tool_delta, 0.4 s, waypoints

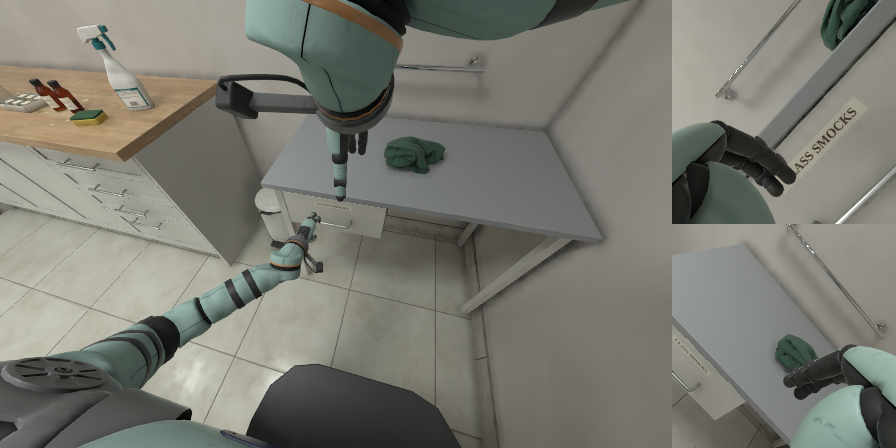R 10 194 248, 0 100 0, 24 0 97, 81, tips 13 -10 103, 18 89 104, 3 90 105. L -88 584 438, 15 81 57, -20 59 -78, 40, tips 13 -13 105, 18 -66 105, 4 -66 105. Base. Head 14 43. Camera 720, -3 79 62, 100 4 0

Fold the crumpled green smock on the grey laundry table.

R500500500500500500500 L525479549508500499501t500500500i500501500m500500500 B500500500
